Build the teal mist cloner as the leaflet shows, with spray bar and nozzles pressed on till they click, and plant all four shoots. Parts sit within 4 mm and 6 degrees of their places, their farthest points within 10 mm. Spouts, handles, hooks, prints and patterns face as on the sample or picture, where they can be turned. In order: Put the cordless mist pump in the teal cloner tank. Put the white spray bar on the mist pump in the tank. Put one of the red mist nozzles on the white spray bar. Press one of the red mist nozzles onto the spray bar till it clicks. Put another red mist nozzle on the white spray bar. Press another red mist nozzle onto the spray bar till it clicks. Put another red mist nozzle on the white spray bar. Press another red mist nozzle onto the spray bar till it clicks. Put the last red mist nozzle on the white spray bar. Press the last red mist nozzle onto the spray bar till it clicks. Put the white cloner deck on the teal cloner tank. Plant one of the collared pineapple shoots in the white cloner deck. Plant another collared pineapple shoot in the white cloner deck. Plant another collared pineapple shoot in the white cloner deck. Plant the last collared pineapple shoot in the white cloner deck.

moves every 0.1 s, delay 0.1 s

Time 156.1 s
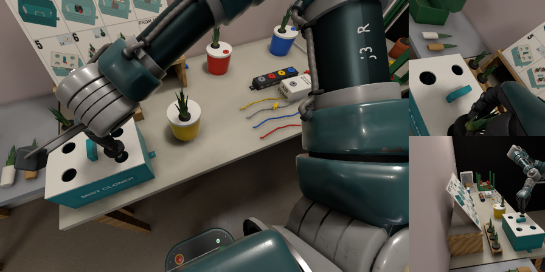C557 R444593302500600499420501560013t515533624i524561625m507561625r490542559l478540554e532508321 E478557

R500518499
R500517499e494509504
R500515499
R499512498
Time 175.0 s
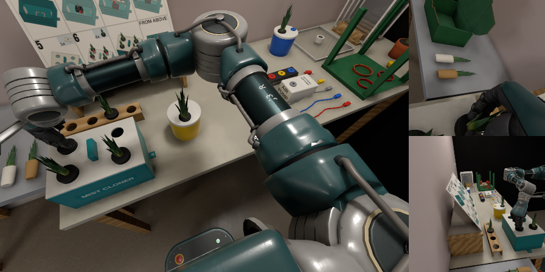C557 R405604308500600500407500537012t516533624i524559625m507560625r490542559l478540553e507549328 E478557

R501507500e500503500
Re502504501
hold
hold
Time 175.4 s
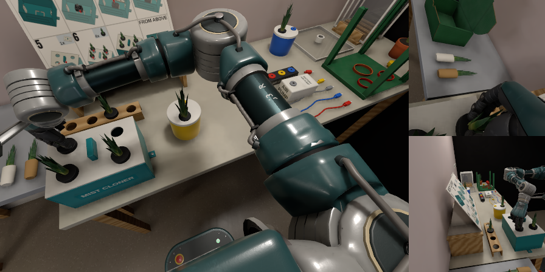C557 R405604309500600500407500537012t516533624i524559625m507559625r490542559l478540553e507549328 E478557

Rt500503499
R500503500500499500500t500501500i500499500m500499500
Rt500499500i500501500m500501500
Rt500499500m500502500
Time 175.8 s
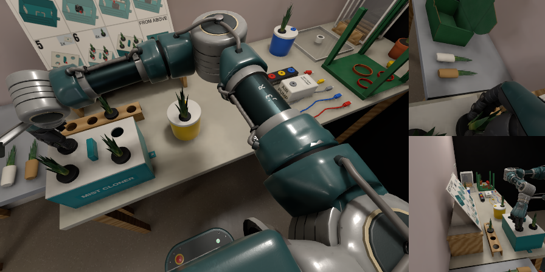C557 R405605309500600500407500536012t516532624i524559625m507559625r490542559l478540553e507549328 E478557

Rt500498500i500503500m500503500
R501501499t500497500i500503500m500503500
R501492499t499493500i500507500m500508500r500500501l500500501
R501480499t499486501i500513501m500514501r500500502l500500503
R500463499m500511501
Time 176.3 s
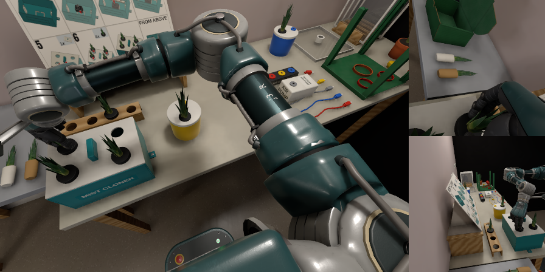C557 R405603308500600500407500536022t516528624i524565625m507566624r490542559l478540554e507548328 E478557

R500453498t499494500i500506500m500505500r500500502l500500503
R500447499t499500500i500501500m500501500r500500502e500472496
R500449500500501500500l500500502e500472495
R502458506500503500500t500501500r500500502
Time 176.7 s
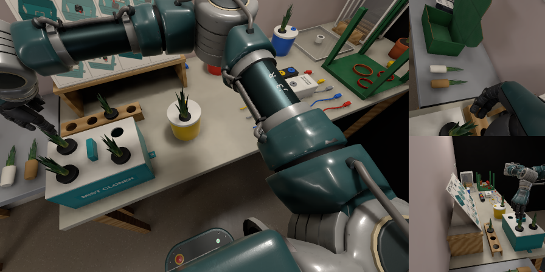C557 R405582309500600500407500537039t515520624i524573625m507574625r490542562l478540557e508539327 E478557

R503472515500506500500r500500502
R506489528500507500500r500500502
R509504539500508500500l501499501
R511517545500508500500r500499501
